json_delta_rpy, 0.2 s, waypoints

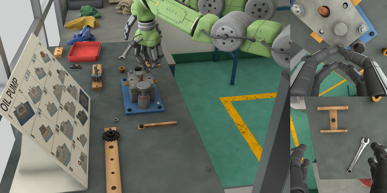R 444 -432 111, 0 0 -100, 100 1 0, 126, tips 18 -74 147, 18 74 146, -18 74 147, -18 -75 147. L 449 -174 92, -7 -7 -100, 71 -70 0, 0, tips 18 6 145, 18 -8 146, -18 -6 146, -18 6 146. Base. Camera 584 834 606, -10 -84 -54, -99 12 -2

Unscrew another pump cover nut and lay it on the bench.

{"right": {"position": {"x": 0.3, "y": -0.1, "z": -0.2}, "thumb": {"thumb_x": 0.0, "thumb_y": -0.2, "thumb_z": -0.9}, "index": {"index_x": 0.0, "index_y": -0.4, "index_z": 0.2}, "middle": {"middle_x": 0.0, "middle_y": 0.9, "middle_z": 0.2}, "ring": {"ring_x": 0.0, "ring_y": 0.1, "ring_z": 0.1}}, "left": {"position": {"x": 1.1, "y": -1.2, "z": -1.7}, "rotation": {"roll": 0.0, "pitch": 0.3, "yaw": 4.2}, "thumb": {"thumb_x": 0.0, "thumb_y": -5.5, "thumb_z": -2.0}, "index": {"index_x": 0.0, "index_y": 11.5, "index_z": -4.5}, "middle": {"middle_x": 0.0, "middle_y": 9.5, "middle_z": -4.0}, "ring": {"ring_x": 0.0, "ring_y": -8.6, "ring_z": -3.6}}, "base": {"forward": 0.1, "left": 0.1, "turn_left": 0.0}}
